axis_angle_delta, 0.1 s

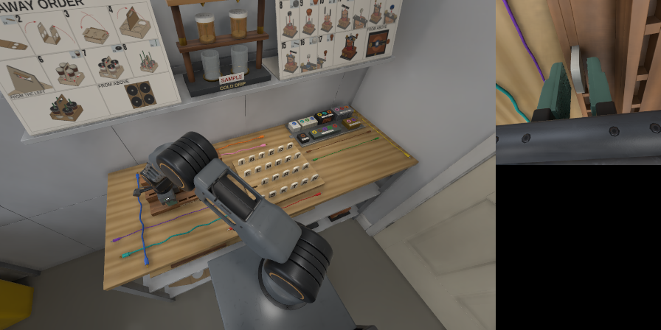R 504 282 60, 0 0 -100, 100 2 0, 21. Base. Camera 10 138 804, 57 -24 -79, -38 -92 0

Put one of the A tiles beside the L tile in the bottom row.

position: -0.1 -2.0 1.8
base: 0.0 0.0 0.0
